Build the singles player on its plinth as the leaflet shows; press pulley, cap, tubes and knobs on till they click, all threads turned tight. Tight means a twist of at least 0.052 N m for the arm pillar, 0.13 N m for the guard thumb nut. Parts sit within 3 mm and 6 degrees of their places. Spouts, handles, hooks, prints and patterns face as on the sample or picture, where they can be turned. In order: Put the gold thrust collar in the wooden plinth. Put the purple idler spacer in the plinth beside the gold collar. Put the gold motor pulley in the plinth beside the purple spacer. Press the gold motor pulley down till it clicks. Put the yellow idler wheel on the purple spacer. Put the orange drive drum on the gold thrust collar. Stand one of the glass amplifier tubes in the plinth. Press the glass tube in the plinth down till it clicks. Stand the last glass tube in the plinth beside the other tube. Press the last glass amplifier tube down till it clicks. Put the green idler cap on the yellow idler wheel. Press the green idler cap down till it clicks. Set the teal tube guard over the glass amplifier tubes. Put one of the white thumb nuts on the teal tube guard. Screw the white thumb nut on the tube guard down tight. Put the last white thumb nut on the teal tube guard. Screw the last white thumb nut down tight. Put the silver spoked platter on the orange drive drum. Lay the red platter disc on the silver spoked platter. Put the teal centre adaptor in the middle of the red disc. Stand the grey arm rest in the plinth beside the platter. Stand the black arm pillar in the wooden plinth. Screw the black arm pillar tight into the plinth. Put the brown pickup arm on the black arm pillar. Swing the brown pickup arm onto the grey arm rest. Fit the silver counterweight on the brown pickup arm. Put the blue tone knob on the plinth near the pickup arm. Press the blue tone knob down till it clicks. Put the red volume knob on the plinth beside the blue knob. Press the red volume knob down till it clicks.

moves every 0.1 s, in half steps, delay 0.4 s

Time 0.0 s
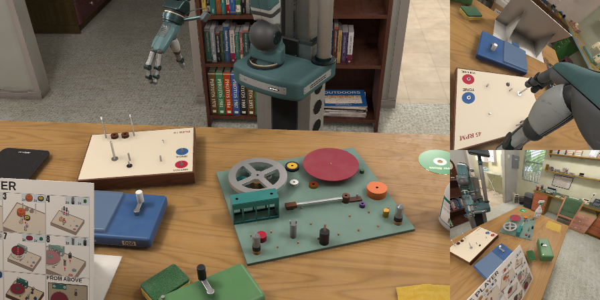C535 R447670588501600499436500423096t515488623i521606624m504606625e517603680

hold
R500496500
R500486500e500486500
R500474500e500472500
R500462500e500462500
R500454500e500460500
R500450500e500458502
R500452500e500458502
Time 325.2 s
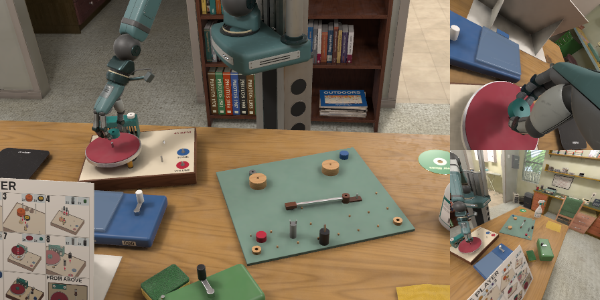C535 R405699557500600500435500424028t515526624i524569626m506569625e464585630

hold
R500500498500500500500
hold
hold
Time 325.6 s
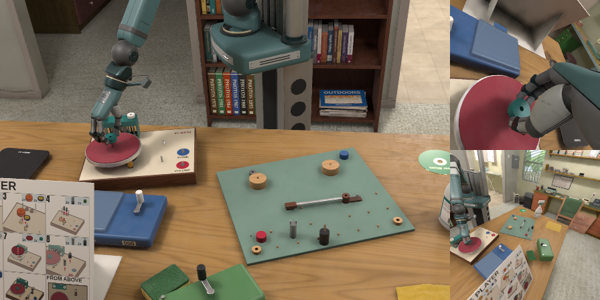C535 R404703558500600500434500425028t515526624i524569626m506569625e461588629

R502500500
R502504500
R500510500
R500514500
R500516500
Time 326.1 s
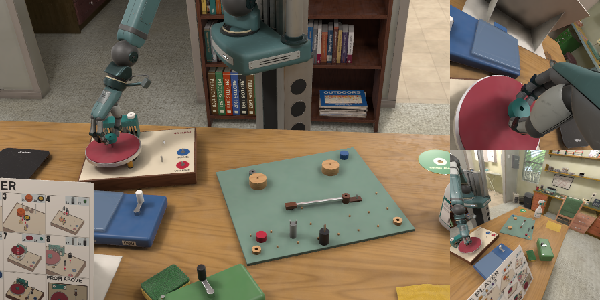C535 R404703557500600500434500425028t515526624i524569626m506569625e461588629

R500520500
R500520500
R500514500
hold
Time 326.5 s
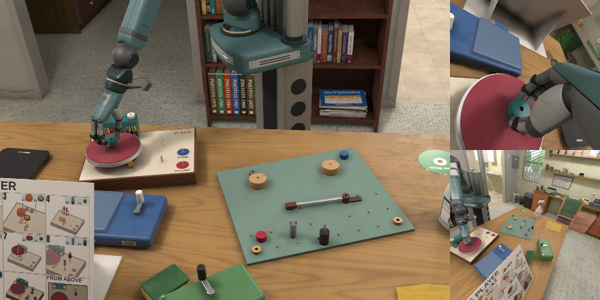C535 R404705557500600500434500425028t515526624i524569626m506569625e460589628

hold
hold
hold
Rt500505499i500497499m500497499
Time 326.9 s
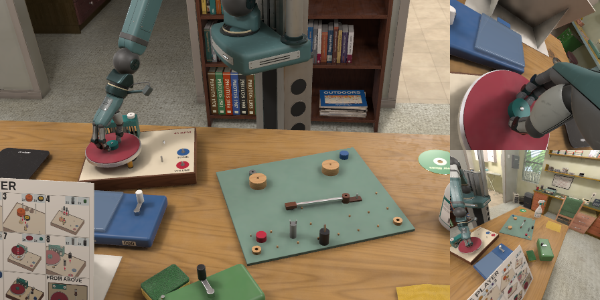C535 R404708557500600500434500425028t515526624i524569625m506569625e459591627

Rt500499500i500499500m500499500
Rt500498500i500502500m500502500
Rt500496500i500504500m500504500
Ri500504500m500504500
Rt500498500m500502500
Ri500502500
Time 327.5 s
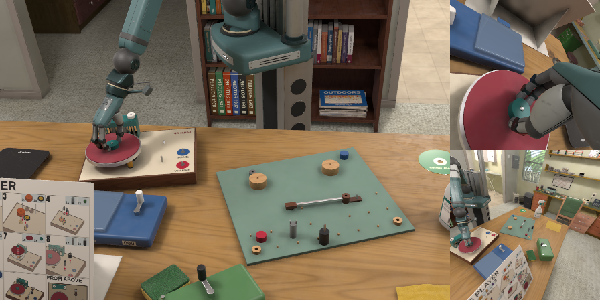C535 R404708557500600500434500425030t515524624i524569625m506569625e459591627

hold
R500488500i500502500
R502468498
R513454491500496500500t500499500i499500500
R531450482500492500500i500499500
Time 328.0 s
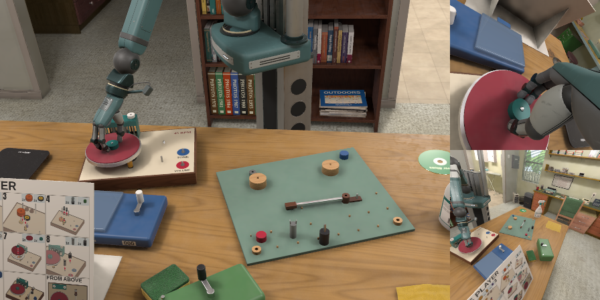C535 R404708557500600500434500425036t515522624i524573625m506573625e459591627

R553464467500488500500t501505500i500495500m500495500
R572484453500484500500t501505500
R585500444500482500500i500495500m500495500
R588508441500480500500t500499500i500499500m500499500
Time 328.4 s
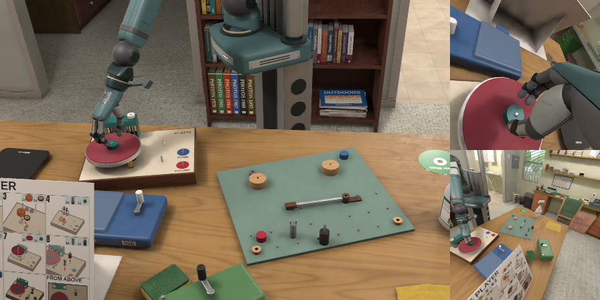C535 R407700555500600500436500423037t514521624i523574625m506573625e463587629

R590510441500480500500t500506499i500497499m500497499
R592510441500480500500t500501500i500498500m500499500
R592510441500480498500t501508498i499496499m500496499
R592510441500482498500t501516495i499492498m500492497
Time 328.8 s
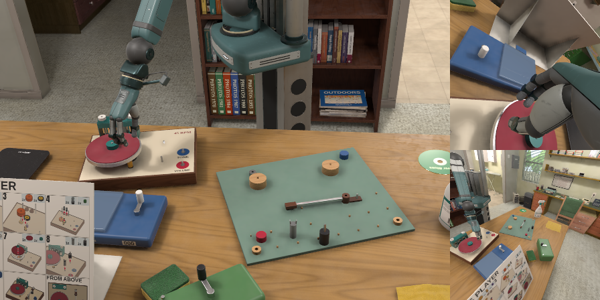C535 R421698546500600500445500416028t515526624i524569625m506568625e468585627

R592510441498482500500t500503500i500499500m500499500
R592510441498480500500t499493502i501502501m500503501
R592510441500482500500m500505502
R592510441500482500500
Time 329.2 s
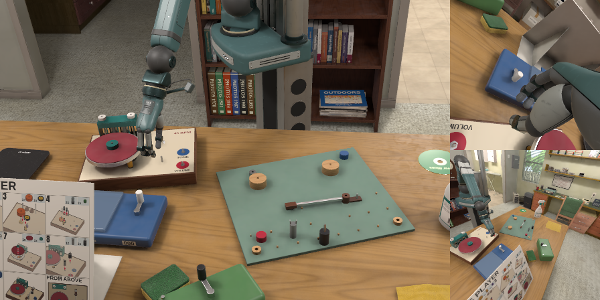C535 R440701534500600501458500409020t516531623i523566625m506565624e475587620

R592510443500482500500
R592510443500482500500
R591508443500484500500
R591510443498484498500
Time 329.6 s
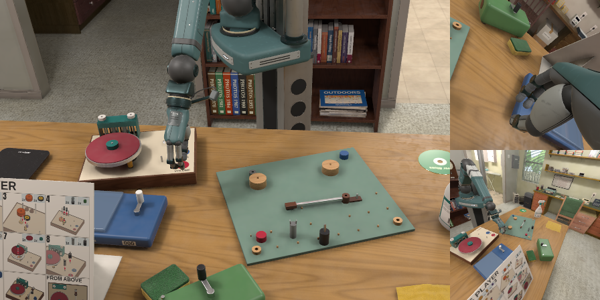C535 R459703521500600500472500404023t515528624i524566625m506566625e482591614

R592510443498484498500
R591510443500484500500
R591510443500484500500
R591510443498486500500
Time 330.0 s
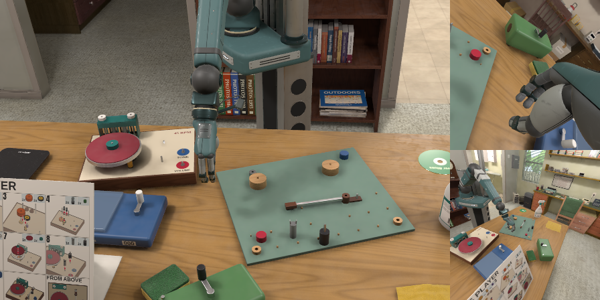C535 R479705508500600501485501401024t515527624i524566625m506566625e489597607

R591508443498486498500
R591508443498486500500
R587510446500488500500
R583510448500488498500
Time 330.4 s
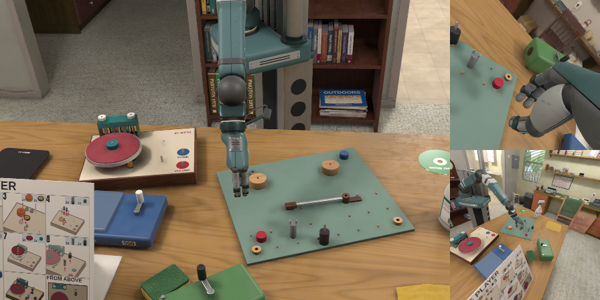C535 R498707496500600501497501400024t515527624i524566625m506566625e497606600

R569510458498490498500
R547514472
R525514485
R509508494500498500500
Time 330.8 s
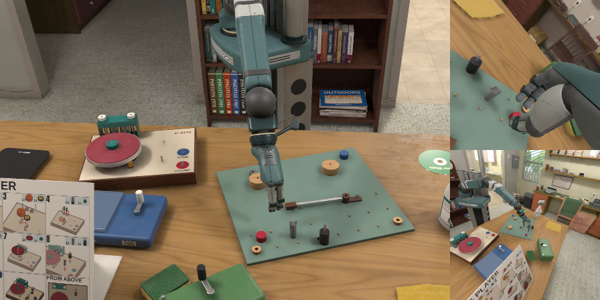C535 R517709484500600501507501400024t515527624i524566625m506566625e505620594

R502500500
hold
hold
hold
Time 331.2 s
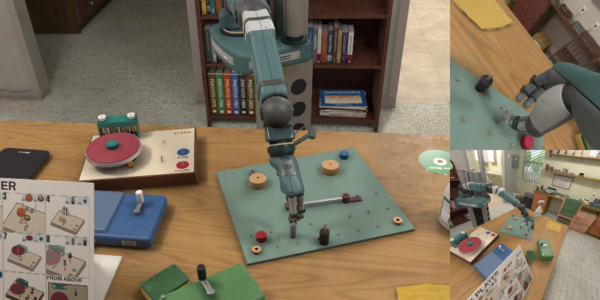C535 R525712478500600501511501401024t515527624i524566625m506566625e509633590

R500516498
R502532498
R500538500
R500534500
